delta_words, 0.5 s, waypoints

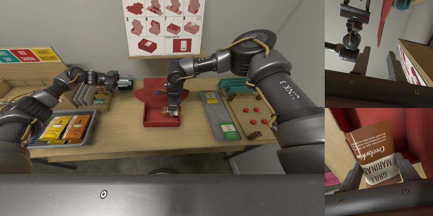R 58 552 389, 0 100 4, 7 -4 100, 64. L -183 405 486, 100 7 1, -1 -1 100, 34. Base. Head 0 54. Camera 1533, 0 81 59, 100 0 0

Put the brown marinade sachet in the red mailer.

R left 60 down 13 away 10 tipaway 1 ccw 4 close 1 L right 0 B500500500
